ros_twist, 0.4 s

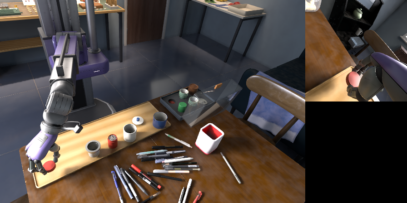R 755 -278 55, 0 0 -100, 46 -89 0, 34, tips 15 22 122, 24 72 123, 6 72 122, -8 29 72, -16 30 63. Base. Camera 1216 -217 682, -61 47 -64, 54 84 10

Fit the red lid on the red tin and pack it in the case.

twist: {linear: {x: -0.006, y: 0.197, z: 0.099}, angular: {x: -0.01, y: 0.00, z: 0.29}}
gripper: {position: 0.020}
thumb: {thumb_x: 0.000, thumb_y: 0.000, thumb_z: 0.000}
index: {index_x: 0.000, index_y: 0.000, index_z: 0.000}
middle: {middle_x: 0.000, middle_y: 0.000, middle_z: 0.000}
ring: {ring_x: 0.001, ring_y: -0.003, ring_z: -0.011}
little: {little_x: 0.001, little_y: 0.001, little_z: -0.006}
cmd_vel: {linear: {x: 0.000, y: 0.000}, angular: {z: 0.000}}
